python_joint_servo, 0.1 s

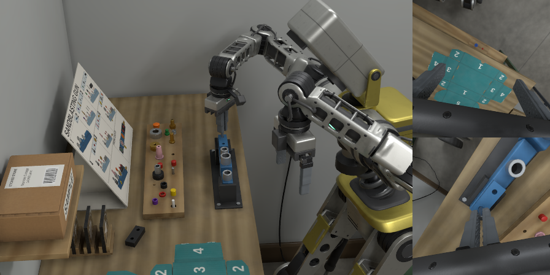R joints 121 84 -110 131 -81 96 -77, 305 -320 113, 0 0 -100, 83 56 0, 6. L joints 147 52 -107 96 128 -115 47, 350 269 355, 0 0 -100, 0 100 0, 110. Torso joints 376. Camera 891 1368 1244, -25 -80 -55, -95 32 -3
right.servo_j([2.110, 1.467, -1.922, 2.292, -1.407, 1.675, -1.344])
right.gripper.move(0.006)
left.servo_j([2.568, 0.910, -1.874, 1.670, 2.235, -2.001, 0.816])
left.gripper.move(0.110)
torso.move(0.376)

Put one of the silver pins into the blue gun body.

right.servo_j([2.100, 1.470, -1.928, 2.294, -1.418, 1.665, -1.345])
right.gripper.move(0.004)
